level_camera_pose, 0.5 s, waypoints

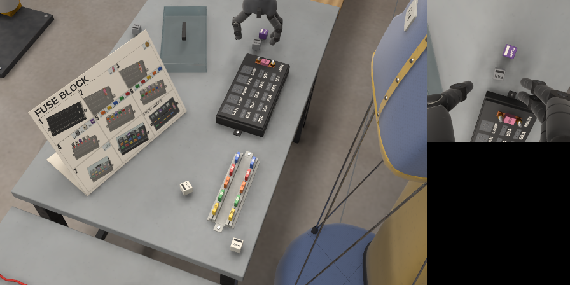R 152 1169 1286, 1 100 2, 99 -1 -11, 95, tips 0 -64 177, 15 54 178, -15 53 178. Base. Camera 1251, 0 81 58, 100 0 0
R538792571501600502599499489095t500500500i500500500m500500500 B500500500

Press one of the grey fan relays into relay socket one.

R538793573500600500598500480059t500518500i500481500m500481500
